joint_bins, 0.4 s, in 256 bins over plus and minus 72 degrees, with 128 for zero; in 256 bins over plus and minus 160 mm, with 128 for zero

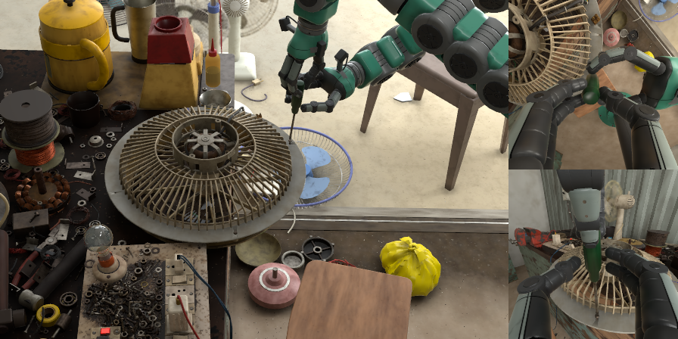R joints 29 18 -18 24 128 31 -62, 772 -59 186, 50 86 1, 86 -50 7, 32, tips 0 -25 145, 12 24 146, -12 24 147. L joints -39 23 11 -1 -10 36 74, 770 -54 230, 9 -1 -100, -50 -86 -4, 12, tips 0 14 145, 12 -16 146, -12 -14 146. Camera 435 1195 1163, 24 -70 -67, -94 -35 3

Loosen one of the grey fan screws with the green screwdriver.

128 128 128 128 128 128 128 64 128 128 128 128 128 128 128 128 128 137 128 123 128 132 128 209 0 128 128 128 128 128 128 128 128 128
